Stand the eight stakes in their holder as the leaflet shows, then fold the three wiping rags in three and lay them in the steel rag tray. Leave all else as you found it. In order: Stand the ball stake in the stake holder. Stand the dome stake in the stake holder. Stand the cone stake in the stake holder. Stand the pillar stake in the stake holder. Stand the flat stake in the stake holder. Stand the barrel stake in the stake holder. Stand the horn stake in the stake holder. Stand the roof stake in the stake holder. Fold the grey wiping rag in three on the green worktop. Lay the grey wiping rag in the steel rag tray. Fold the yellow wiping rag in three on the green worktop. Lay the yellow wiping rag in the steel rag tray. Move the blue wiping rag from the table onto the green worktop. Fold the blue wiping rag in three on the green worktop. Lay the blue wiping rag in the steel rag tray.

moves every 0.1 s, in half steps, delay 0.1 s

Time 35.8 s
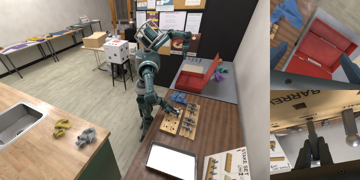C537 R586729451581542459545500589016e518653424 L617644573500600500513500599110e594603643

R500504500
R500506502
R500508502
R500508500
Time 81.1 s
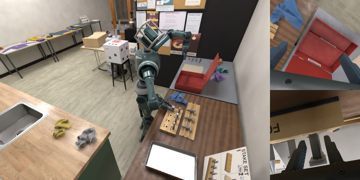C537 R580736473581542459545500589038e525674431 L617644573500600500513500599110e594603643

R496500501e525494500
R493498504500500502500e510496500
R485496506501500504500e500498498
R481494507501500504500
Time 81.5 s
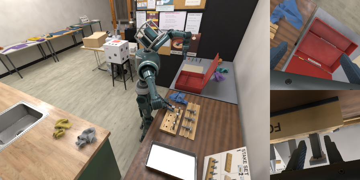C537 R579736473580543459545500589038e530673431 L618644573500600500513500599110e594602643

R477492506501500504500
R470496503503500505500
R465498498503500505500
R463498491504500507500
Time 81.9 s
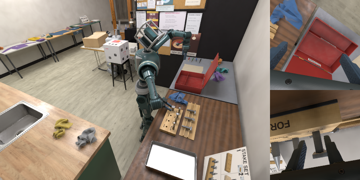C537 R573734474579547460545500589038e527672430 L617644573500600500513500599110e594603643

R465498482506500509500
R468500471507500511500
R474498461508500515500
R480498451508500517500
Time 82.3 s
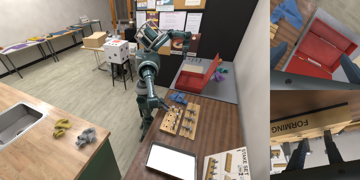C537 R566734470576553462545500589038e522665427 L617644573500600500513500599110e594603643

R481496449511500518500
R481496447511500518500
R481496447511500518500
R481496447509500518500
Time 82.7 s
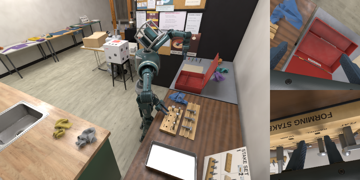C537 R562734459567566466545500589038e509647424 L617644573500600500513500599110e594603643

R486494452509500520500
R494488460512500522500
R505480470512500522500e457452519
R513474478512500524500
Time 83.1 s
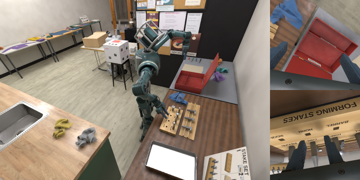C537 R559732448556578471546500589038e497631427 L617644573500600500513500599110e594603643

R519470483514500523500
R519470485514500525500
R519470485512500526500
R519470485512500526500
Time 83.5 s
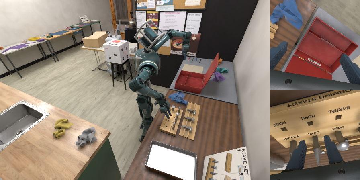C537 R563725443541589479545500589038e494623429 L617644573500600500513500599110e594602643

R521468485514500525500
R521468485514500525500
R521468485514500523500
R519470487514500523500
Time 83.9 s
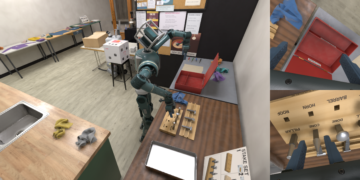C537 R568718440523597488545501589038e498619429 L617644573500600500513500599110e594602643

R519470487514500525500
R521472485512500526500
R525484484512500524500
R531504482511500520500
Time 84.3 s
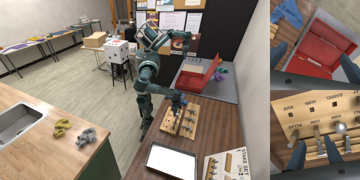C537 R573711436504600498545500589038e502625426 L617644573500600500513500599110e594602643

R535520481511500518500
R536532481509500518500
R538538480509500518500
R538540478509500518500
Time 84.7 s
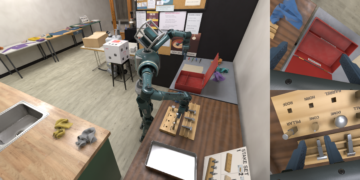C537 R580715433489599506545499589038e513643423 L617644573500600500513500599110e594602643

R536538479508500517500
R536536481506500515500
R535534481506500515500
R533532484506500515500
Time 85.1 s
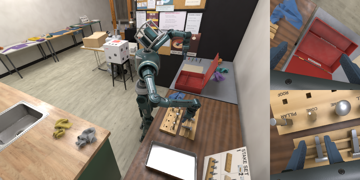C537 R589724428474596514545500589038e531664427 L617644573500600500513500599110e594602643

R529530485505500513500
R525530486505500511500
R519530487504500509500
R513532493501500506500
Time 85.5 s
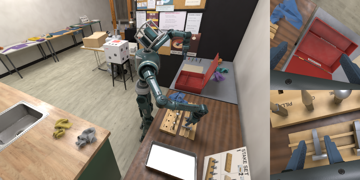C537 R595730426465592518545500589038e541669432 L617644573500600500513500599110e594602643

R507532496500500502500
R503532497
R502532500
R501530498
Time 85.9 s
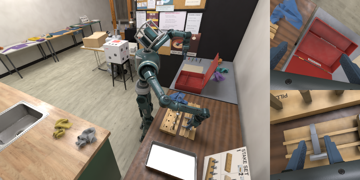C537 R597737425462591519545500589038e547672435 L617644573500600500513500599110e594602643

R500524498
R500520500
R500516500
R500512500
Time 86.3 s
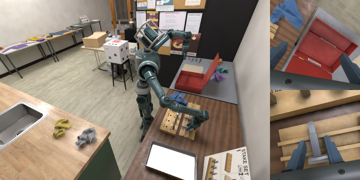C537 R597743424462591519545500589038e548674437 L617644573500600500513500599110e594602643

R500508500
hold
hold
R500502500500500500462
hold
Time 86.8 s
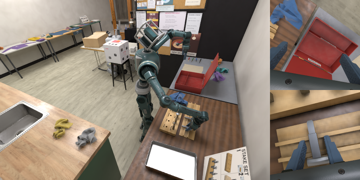C537 R597745424462591519545500589038e549675437 L617644573500600500513500599110e594602643

hold
hold
hold
hold
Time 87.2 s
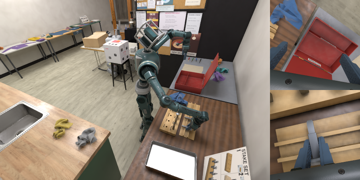C537 R597745425463591519545500589016e549675438 L617644573500600500513500599110e594602643

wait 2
R500494498
R500486498
R500476500500500498500
R500470502499500496500e482482484
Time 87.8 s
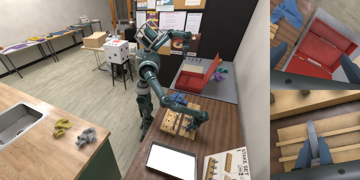C537 R597743424462591519545500589016e548674437 L617644572500600500513500599110e594602643

R499464502497500497500
R497460503497500495500
R490456502496500493500
R484454504496502491500
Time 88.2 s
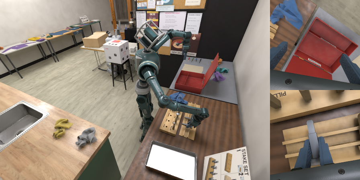C537 R597735425466593516545500589016e541669432 L618644573500600500513500599110e594603643

R483448506496500491500
R479446507495500489500
R477442508495500487500
R477442508495500487500
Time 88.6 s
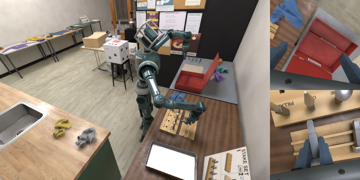C537 R592723426475596513545500589016e530662426 L618644573500600500513500599110e594603643

R475446508493500487500
R473454509492500485500
R472468511489500480500
R468482512488500476500
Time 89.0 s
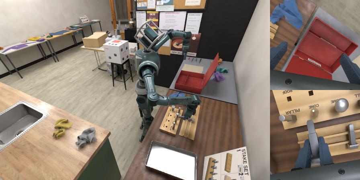C537 R587713427486599507545500589016e517648423 L618644572500600500513500599110e594603643

R465488515488500476500
R465490515488500476500
R465490515488500476500
R466492514488500474500
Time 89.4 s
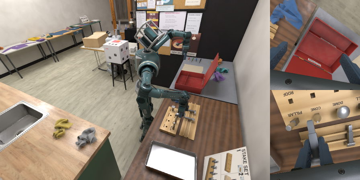C537 R579710430505600497545501589016e504626426 L617644573500600500513500599110e594603643

R472496513488500474500
R478502512488500474500
R484510510485500473500
R486514510485500471500
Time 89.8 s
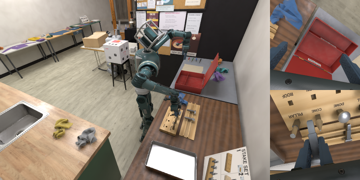C537 R573710433525596487546500589016e496614431 L617644573500600500513500599110e594603643

R488516509485500471500
R490516509485500473500
R490516509485500473500
R488516509485500471500
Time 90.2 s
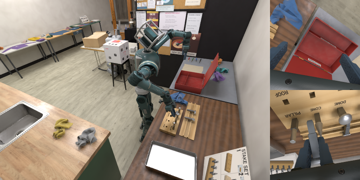C537 R570713435543588478546500589016e492615433 L617644573500600500513500599110e594603643

R488514509485500471500
R490514511485500471500
R491516513485500473500
R494516518486500475500
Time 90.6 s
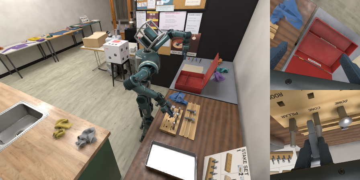C537 R568717437563571468546500589016e483627433 L617644573500600500513500599110e594603643

R500514527488500478500
R509512537489498482500e545536473
R512512540490498486500e568536467
R514510542493500487500e581538468
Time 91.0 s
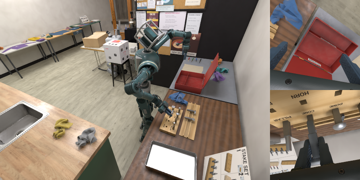C537 R568720443572558463545500589016e487634430 L617644573500600500513500599110e594602643

R514508540495500489500e579540477
R513508536495500489500
R511508530494500491500
R508510525494500493500
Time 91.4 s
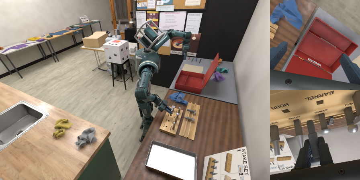C537 R571722452578550461545499589016e504642424 L618644573500600500513500599110e594602643

R507512519496500493500
R506512515497500495500e529532501
R502512510497500497500
R499514504
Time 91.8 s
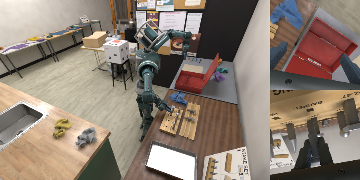C537 R572725456580544459545500589016e514651424 L618644573500600500513500599110e594602643

R502510501500500498500
R500508502500500498500
R500504502
hold
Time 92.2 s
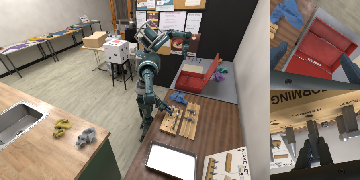C537 R572727457581543459545500589016e516654424 L617644573500600500513500599110e594603643

hold
R500502500
R500504500
R500506500
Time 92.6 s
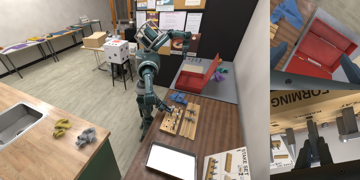C537 R572728457581543459545500589016e517655424 L617644573500600500513500599110e594603643

R500506500
R498506500
R498506500
R500508500
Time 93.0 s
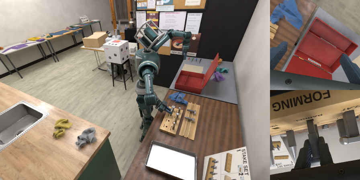C537 R572730457581543459545500589016e518655424 L617644573500600500513500599110e594603643

R500510500
R500510500
R500508500
R500508500
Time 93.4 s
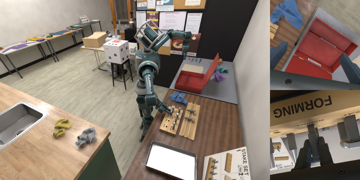C537 R572732457581543459545500589016e519657425 L617644573500600500513500599110e594603643

R500510500
R500510500
R500508500
R500508500
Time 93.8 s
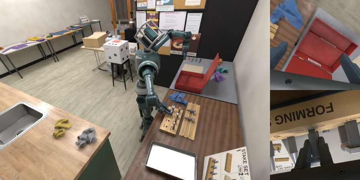C537 R572734457581543459545500589016e520659425 L617644573500600500513500599110e594603643

R500510500
R500508500
R500504500
hold
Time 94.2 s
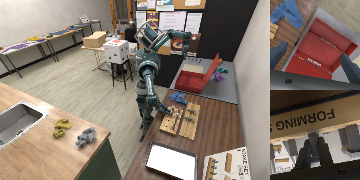C537 R572736457581542459546500589016e521660425 L617644573500600500513500599110e594603643

hold
R500504500500500500522
hold
hold
hold
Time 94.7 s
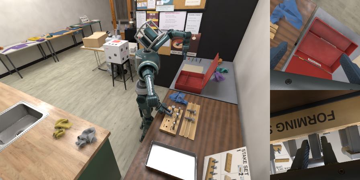C537 R572736457581542459546500589030e521661425 L617644573500600500513500599110e594603643

hold
hold
R497498503500500502500
R489494505
R483494506501500504500
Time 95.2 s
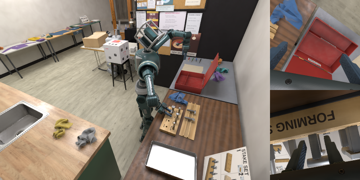C537 R572736457581543459546500589038e521660425 L617644573500600500513500599110e594603643

R482494509501500506500
R479496507504500507500
R474496504506500507500
R469498501506500509500
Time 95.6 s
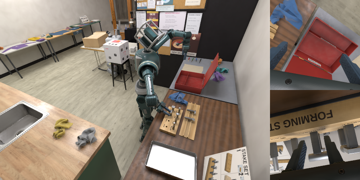C537 R568735459579547460545500589038e519659425 L617644573500600500513500599110e594603643

R469502499507500513500
R471502491508500515500
R475498483508500517500
R481494474509500520500
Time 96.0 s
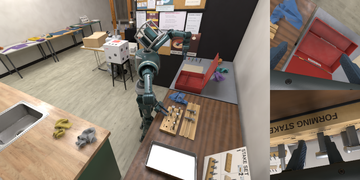C537 R561735458573557463545500589038e511650424 L617644573500600500513500599110e594603643

R484492469512500522500e444422505
R485490465514500523500e446420513
R485490465514500523500
R485488465512498524500
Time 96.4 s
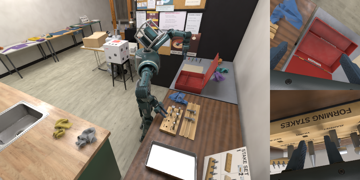C537 R557733451564570467546500589038e502637425 L617644573500600500513500599110e594602643

R488486468512500524500
R499484478512500524500
R511480487514500523500
R521476495514500523500
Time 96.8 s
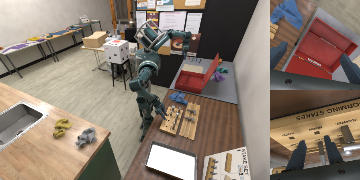C537 R556729444548584475545501589038e494621430 L617644573500600500513500599110e594602643

R529476499512500524500
R532474503512500526500
R532474503512500526500
R532474503512500524500
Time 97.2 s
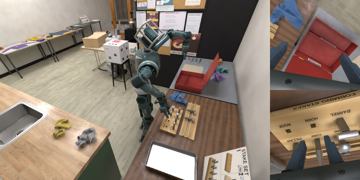C537 R561724444533593483545500589038e499616430 L617644573500600500513500599110e594602643

R532472505514500523500
R532472505514500523500
R532474505514500523500
R530476505512500522500
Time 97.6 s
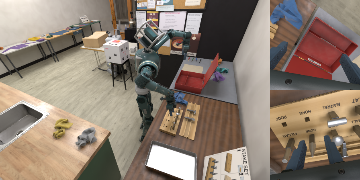C537 R569717444513599493545501589038e506619427 L617644573500600500513500599110e594602643

R533480508512500522500
R541492515511500518500
R546508522508500515500
R551518525507500513500
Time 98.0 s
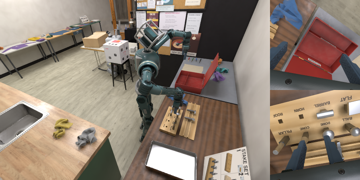C537 R576714447499600501545500589038e510632424 L617644573500600500513500599110e594602643

R553520524505502513500e558636509
R554520526505502513500e568606518
R555520530505500511500
R553522530505500511500
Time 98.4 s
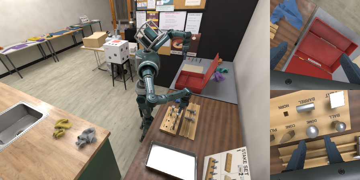C537 R588718453489599506546500589038e522661425 L617644572500600500513500599110e594602643

R552522528505500511500
R552520528507500513500
R552520528507500513500e571518528
R552520526507500511500e568502525
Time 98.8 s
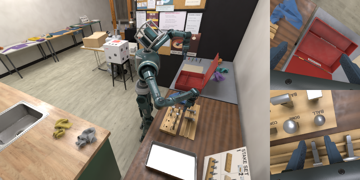C537 R599723460479597511546500589038e538674433 L617644573500600500513500599110e594602643

R551520525506500509500e565506529
R549520525504500509500e561506532
R545518524504500509500e559498533
R543516523504500509500e554498534
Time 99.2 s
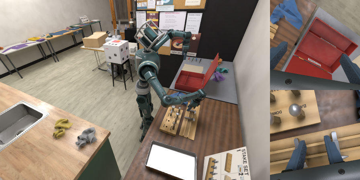C537 R611727466471594515545500589038e553675440 L617644573500600500513500599110e594603643

R540516521504500507500
R535516518504500507500
R528518514503502505500
R519524510503500503500
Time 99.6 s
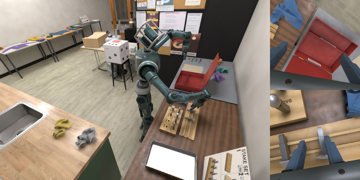C537 R619731471464592518545500589038e565675448 L617644573500600500513500599110e594602643

R512530505
R505532503
R502530500
R502526500
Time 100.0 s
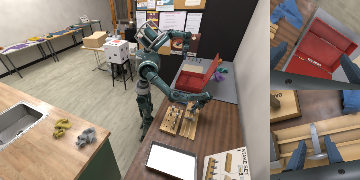C537 R622738472462591519545500589038e569677454 L617644573500600500513500599110e594602643

R500524500
R498520500
R500518500
R500514500
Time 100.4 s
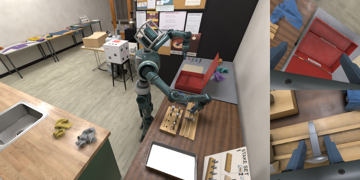C537 R622742472462591519545500589038e569679455 L617644573500600500513500599110e594602643

R500510500
hold
hold
hold
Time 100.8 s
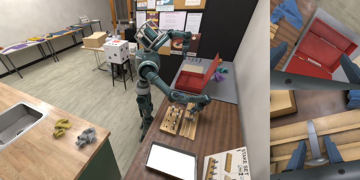C537 R622744472462591519545500589038e569679456 L617644573500600500513500599110e594602643

R500500500500502500462
hold
R500500500500500500500
hold
hold
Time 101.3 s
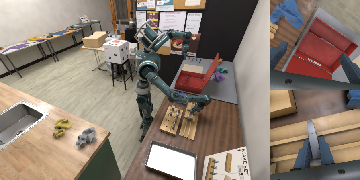C537 R622744472462591519546500589016e569679456 L617644573500600500513500599110e594602643

hold
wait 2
R500492500
R500486500500500498500
R500478500
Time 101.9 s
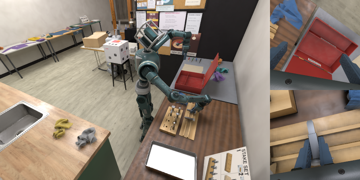C537 R622743472463591519545500589016e569679455 L618644573500600500513500599110e594603643

R498474499500500498500
R497468497497500497500
R495466495497500495500
R486468487496500493500
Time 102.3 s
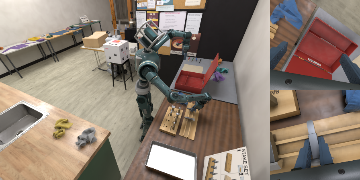C537 R622737472465592517545500589016e567678452 L617644573500600500513500599110e594602643

R477470481496500491500
R472472476495500489500
R468472471493500489500
R465468467493500487500
